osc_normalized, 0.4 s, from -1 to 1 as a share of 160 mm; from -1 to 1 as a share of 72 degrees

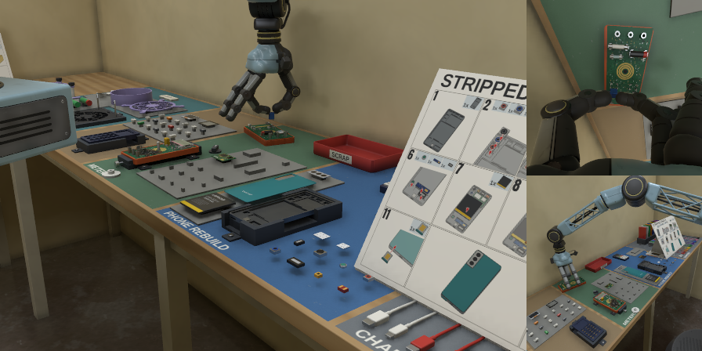R 942 73 59, 1 -1 -100, -82 58 -1, 5, tips 0 -16 158, 30 119 161, 0 12 160, -30 118 162. Camera -325 -747 390, 79 53 -32, 55 -83 -2

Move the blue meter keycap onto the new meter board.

[0.003, -0.002, -0.043, -0.002, 0.004, 0.000, 0.99, 0.000, 0.000, 0.000, 0.000, 0.000, 0.000, 0.000, 0.000, 0.000, 0.000, 0.000, 0.000]
